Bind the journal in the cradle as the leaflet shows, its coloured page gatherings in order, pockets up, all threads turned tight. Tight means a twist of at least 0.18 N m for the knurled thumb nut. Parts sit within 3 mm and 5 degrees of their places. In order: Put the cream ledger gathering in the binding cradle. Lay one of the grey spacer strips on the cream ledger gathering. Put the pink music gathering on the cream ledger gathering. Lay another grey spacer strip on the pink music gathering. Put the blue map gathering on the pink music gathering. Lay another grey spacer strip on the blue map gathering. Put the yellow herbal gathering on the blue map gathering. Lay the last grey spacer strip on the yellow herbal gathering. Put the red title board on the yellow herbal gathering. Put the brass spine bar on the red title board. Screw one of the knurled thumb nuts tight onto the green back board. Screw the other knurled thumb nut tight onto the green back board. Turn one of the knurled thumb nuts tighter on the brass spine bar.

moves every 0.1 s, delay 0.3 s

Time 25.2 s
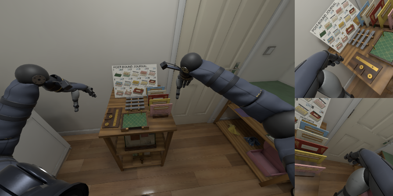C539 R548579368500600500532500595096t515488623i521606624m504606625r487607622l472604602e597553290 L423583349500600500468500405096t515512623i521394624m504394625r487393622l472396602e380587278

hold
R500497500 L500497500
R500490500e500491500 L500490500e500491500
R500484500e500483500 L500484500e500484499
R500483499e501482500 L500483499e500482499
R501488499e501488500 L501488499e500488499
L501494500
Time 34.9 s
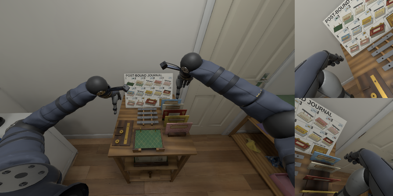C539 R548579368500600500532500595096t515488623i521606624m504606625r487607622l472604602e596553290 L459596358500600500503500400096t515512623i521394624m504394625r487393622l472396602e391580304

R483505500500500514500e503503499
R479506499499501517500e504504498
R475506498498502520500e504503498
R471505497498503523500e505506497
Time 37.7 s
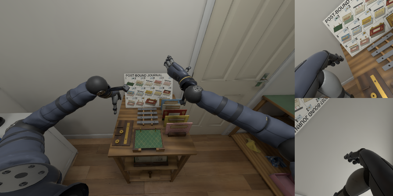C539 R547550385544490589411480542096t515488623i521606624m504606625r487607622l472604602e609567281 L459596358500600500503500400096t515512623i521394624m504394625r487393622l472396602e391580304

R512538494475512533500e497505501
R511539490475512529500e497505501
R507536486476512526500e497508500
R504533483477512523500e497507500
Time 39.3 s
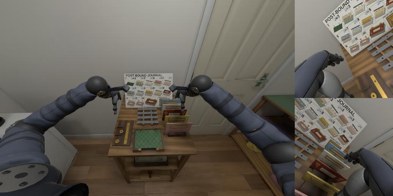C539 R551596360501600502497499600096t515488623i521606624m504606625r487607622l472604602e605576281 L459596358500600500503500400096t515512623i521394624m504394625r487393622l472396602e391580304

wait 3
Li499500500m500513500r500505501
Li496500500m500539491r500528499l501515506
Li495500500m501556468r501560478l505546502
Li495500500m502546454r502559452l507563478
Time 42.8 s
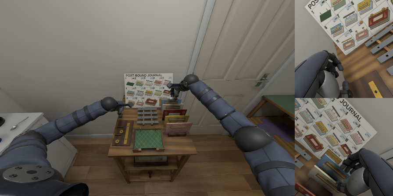C539 R550608389500600505484495599029t515525624i521569625m504569625r488570622l472572609e588575291 L459627370500600505502505400016t517475606i517432608m506457574r490460566l479461559e392590298

R500518499
R500514499
R500509500
R500504500
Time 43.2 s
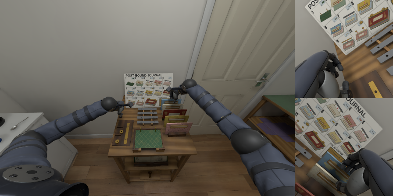C539 R550615390500600505484495599030t515524624i521569625m504569625r488570622l472572609e587579291 L459627370500600505502505400016t517475606i517432608m506457574r490460566l479461559e392590298

hold
hold
R500500500t500501500i500499500r500499500l500499500
R500502500t500505500i500495500m500496500r500495500l500495500
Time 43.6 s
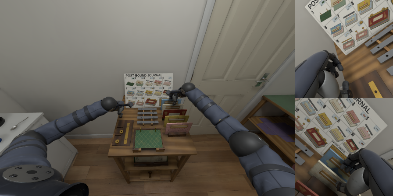C539 R550620390500600505484495599030t515524624i521569625m504569625r488570622l472572609e586581290 L459627370500600505502505400016t517475606i517432608m506457574r490460566l479461559e392590298

R499505500i500495500r500495500
R499509500t500505500i500495500m500496500r500495500l500495500
R500511500t500504500i500495500m500496500r500495500l500495500
R500512500t500504500i500495500m500496500r500495500l500495500e500501500
R500511500t500504500i500494500m500496500r500495500l500495500e500501500
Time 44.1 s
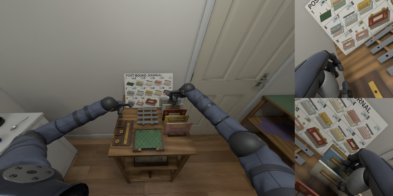C539 R550621390500600505484495599023t515528624i521566625m504566625r488566622l472568609e586581290 L459627370500600505502505400016t517475606i517432608m506457574r490460566l479461559e392590298

R501507500t500504500i500494500m500496500r500495500l500495500
R500504499t500504500i500494500m500496500r500495500l500495500
Rt500504500i500494500m500496500r500494500l501495500
Rt500499500m500496500r500494500l501495500
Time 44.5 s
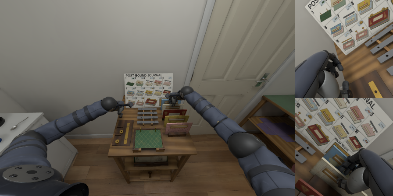C539 R550625390500600505484495599013t515533624i521560626m504561625r488560622l472562609e586582290 L459627370500600505502505400016t517475606i517432608m506457574r490460566l479461559e392590298

Rt500499500i500499499m500496500l500495500
Rm500496500l500497500
R500499500m500495500
R500497500t501509497i500494498m500499499r500497500l500497500
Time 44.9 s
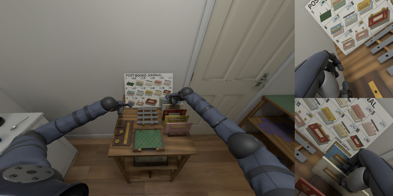C539 R550626390500600505484495599006t515535625i521555626m504557625r488553622l473556609e586583290 L459627370500600505502505400016t517475606i517432608m506457574r490460566l479461559e392590298

R500492500t503525491i499486495m500496497
R500486500499499500500t505537482i498479491m501493495
R500474500498496500500t505537479i498477489m501491495r501493497
R500462500497492500500t504536480i497475488r502492496
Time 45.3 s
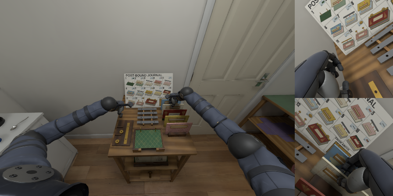C539 R550626390500600505484495599003t515535624i521554625m504552625r488551622l472552609e586583289 L459627370500600505502505400016t517475606i517432608m506457574r490460566l479461559e392590298

R500449500495485499500i498474487m500490495l500499500
R500442500493480499500i498472486r501494497
R496447495491476498500r500495497
R491460487489473496500e474453512
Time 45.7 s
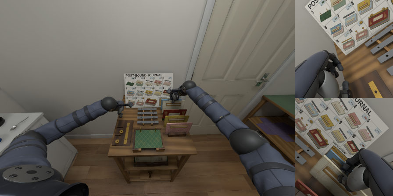C539 R550615389500600502478498597000t516540623i521555626m505552624r488548622l472550609e586577291 L459627370500600505502505400016t517475606i517432608m506457574r490460566l479461559e392590298

R485478478488470494500e473458509 Le500500500
R482491471487469492500e473470506 Le500500500
R481500469488468490500e470479504
R481503470489468489500e467485503
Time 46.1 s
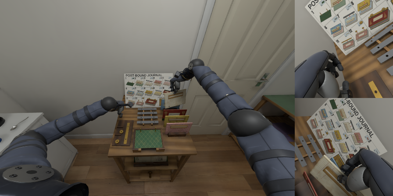C539 R548594386504599489445511583000t516539623i521554626m505551624r487547621l472549609e578558297 L459627370500600505502505400016t517475606i517432608m506457574r490460566l479461559e392590298

R481504472490468487500e465491502 Le499497501
R481505473491467486500
R482508473493468485500
R482509473496468485500t502535481m500492496r502496498
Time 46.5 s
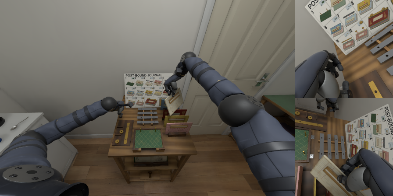C539 R541592373527594479417533545000t516539623i521554626m505551624r487547621l472549609e565548299 L459627370500600505502505400016t517475606i517432608m506457574r490460566l479461559e392590298

R483510472498468485500e509499501
R484512471499468484500e509496500
R483513470501468484500e509498500
R482513470503469485500e508499500
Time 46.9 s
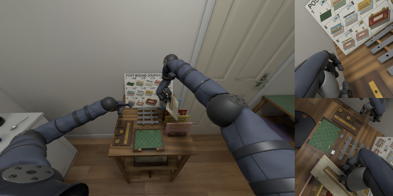C539 R534594362555583491417555498000t516539623i521554626m504551624r487547621l472549609e559549300 L459628370500600505502505400016t517475606i517432608m506457574r490460566l479461559e392590298

R483514470505469486500e508503500
R484514470506468486500t501535481i498472485r500497498
R485515469508468487500e506506500
R484516469510468489500e507513500
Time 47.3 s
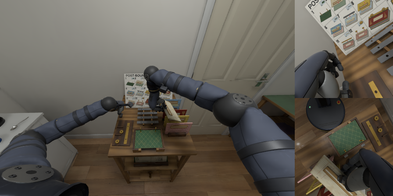C539 R527600351570567524443573463000t516539623i521554626m504551624r488548621l472549609e563548299 L459627370500600505502505400016t517475606i517432608m506457574r490460566l479461559e392590298

R484518469511468490500e506522500 Le500501500
R484519469512469491500e506531499
R483521468513469493500e504536498
R482523468514469494500e503538496
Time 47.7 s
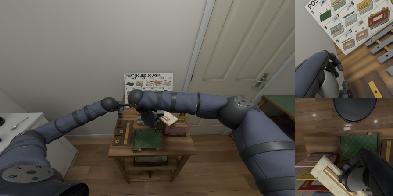C539 R519606339560548565480587454000t516539623i521554626m503551624r487548621l472549609e566551299 L459628370500600505502505400016t517475606i517432608m506457574r490460566l479461559e392590298

R484525473513472496500e505537494
R487527479511477498500e507535492
R495530487508485499500e510537489
R501530494505491499500e513536487
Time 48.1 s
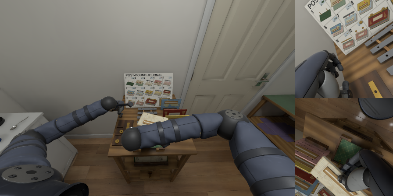C539 R510614326525526593510595471000t516539623i521554626m503551624r487548621l472549609e568566298 L459627370500600505502505400016t517475606i517432608m506457574r490460566l479461559e392590298

R504523499502495500500e512526489
R503515500501497500500e508516492
R501507500t501534481i498471484
hold
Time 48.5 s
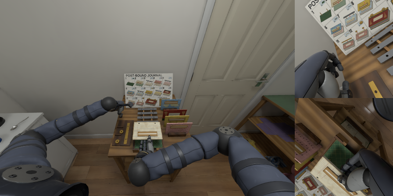C539 R506626320501514599518597486000t516539623i521554626m503551624r487548621l472549609e572582294 L459627370500600505502505400016t517475606i517432608m506457574r490460566l479461559e392590298

hold
hold
R501501500500501500500e501505498
R502502500499502499500e501509496
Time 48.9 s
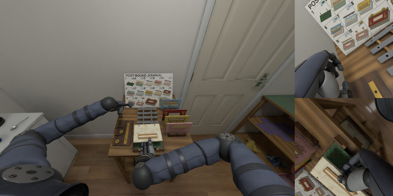C539 R507631320498513599518598488000t515539623i521553626m503551624r487549621l472549609e574586292 L459627370500600505502505400016t517475606i517432608m506457574r490460566l479461559e392590298

R502504500499503499500e500511495
R502506500499503499500e500512494
R502507500e501512494
R501507500t500534482m501493496e501511494
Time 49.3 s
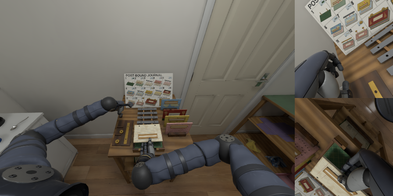C539 R507631320500514599519597487000t515539623i521553626m503551624r487549621l472549609e574588291 L459627370500600505502505400016t517475606i517432608m506457574r490460566l479461559e392590298

R500507500e501511494
R500506499e501510494
R500504500e501506496
R500503500
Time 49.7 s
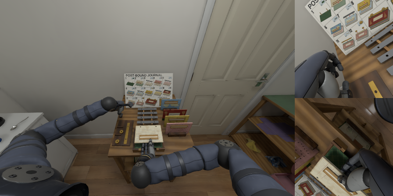C539 R508634321503515599520597485000t515539623i521553626m503551624r487549621l472549609e574593288 L459627370500600505502505400016t517475606i517432608m506457574r490460566l479461559e392590298

hold
hold
hold
R500501500499500500500 L508501499
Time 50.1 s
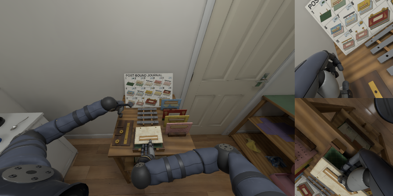C539 R508636321502515599519597485000t515539624i521553626m504551624r487549621l472549609e575596286 L459627370500600505502505400016t517475606i517432608m506457574r490460566l479461559e392590298

R500502500498500501500 L517503499
R500505500496500502500 L531506499
R501507500494500502500 L543509498
R501508501494501502500 L550510497
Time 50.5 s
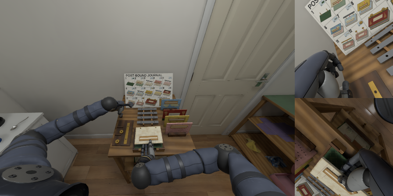C539 R508637321502515599519597485000t515539624i521553626m504551624r487549621l472549609e575596286 L460628370500600505502505400016t517475606i517432608m506457574r490460566l479461559e393591299

R501507501495501502500 L552510497
R500505500496500501500 L552511497e545518516
R500503500497500501500i498471484 L551511496e544514514
R500502500 L543513497e537512509
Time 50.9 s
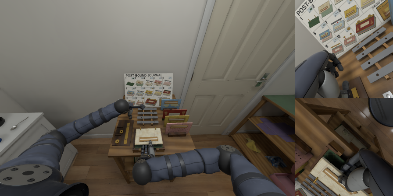C539 R508640321503523597517596477000t515539624i521553626m504551624r487549621l472549609e576597285 L477631369500600505502505400016t517475606i517432608m506457574r490460566l479461559e407601305

L532516498e528510503
L518518499e515508498
L507519499e505507495
L501516499e500505496
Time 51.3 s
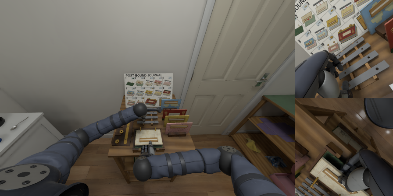C539 R508641321502527596515595473000t515538624i521552626m504551624r487549621l472549609e576597285 L499636368500600505502505400016t517475606i517432608m506457574r490460566l479461559e426607311

Ri498472483m501494497r501496498 L500510500
L500504500
L500501500
hold
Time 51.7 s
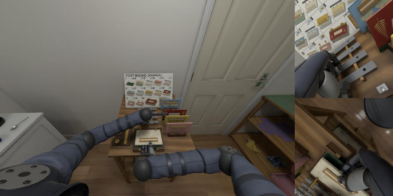C539 R508641321503527596515595473000t515538624i521552626m504551624r487549621l472549609e577598285 L504644367500600505502505400016t517475606i517432608m506457574r490460566l479461559e430610310

hold
Rt499519493i499485494m500497499r500498499 L500501500
R500499500t500501500i500499500m499500500r500499500 L500503500
R500498499t500499500i500501500m500502500r500502500l500502500 L500506501
R500498499t500498499i499503499m500503499r500503500l500503500 L500508501
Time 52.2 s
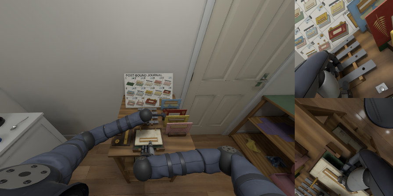C539 R508641321502527596515595473000t515538624i521552625m504551624r487549621l472549609e577597285 L504645367500600505502505400016t517475606i517432608m506457574r490460566l479461559e430611310

R500498498t499497499i499503499m500504500r500505500l499505500 L499509500
R500497496500500502500t500495500i500508500m500508501r500508500l500508500 L500509499
R501498492500501505500t500497500i500507500m500508501r500509500l500510500 L500508500
R501499490500502507500t500499501i500506500m500505501l501507500 L500507500
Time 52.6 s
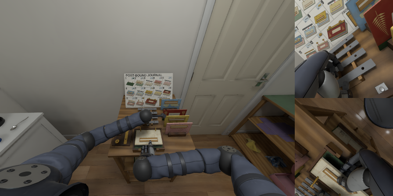C539 R508641321502527596515595473003t515535624i521554626m504552624r487551621l472551609e577597285 L504648368500600505502505400016t517475606i517432608m506457574r490460566l479461559e430611309

R501499488500503508500t500501500i500501499l501505500 L500505500
R500499486500503509500i500499500 L500503500
R500500488500502507500i500498500l500502500
R500500493500501505500
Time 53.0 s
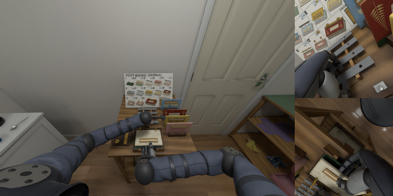C539 R508640318502527596508596472015t515531624i521562625m504561625r487560621l472561609e579599284 L504651368500600505502505400016t517475606i517432608m506457574r490460566l479461559e430612308

R500500496
hold
R500500500500500500500
hold
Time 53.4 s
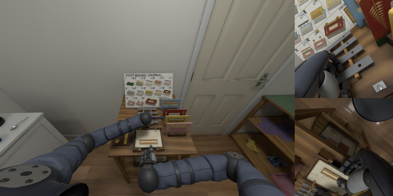C539 R508640313502528596497596472013t515533624i521561625m504561625r487561621l472563609e582601281 L504652368500600505502505400016t517475606i517432608m506457574r490460566l479461559e430613308

R501499500500501501500t500495500i500505500m500505500r500505500l500505500 Lt500496500i500504500
R503494501499505503500t500492500i500508500m500508500r500509500l500508500 Lt500495500i501505500
R507487501498511505500 Li501505500
R513478503497519510500 Lt500497500i501505500
R520470505496527514500i500502500 Lt500499500i500503500
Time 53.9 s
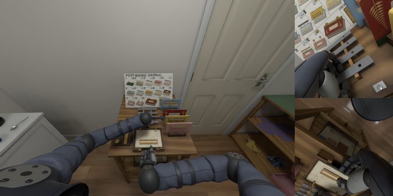C539 R508640313502528596496596472015t515532624i521562625m504562625r487562621l472564609e582601281 L504652368500600505502505400015t518474606i517433608m506457574r490460566l479461559e430613308

R527469507497532516500 Lt500501499i500502499m500500499r500500499
R532472509498534516500e509500496 L500501500500499500500t500500498i500502498m500500497r500500497l500500498
R534474511498535516500e516483505 Lt500498498i500504498l500500497
R534474512499535516500e523469511 Lt500496499m500500497r500500497
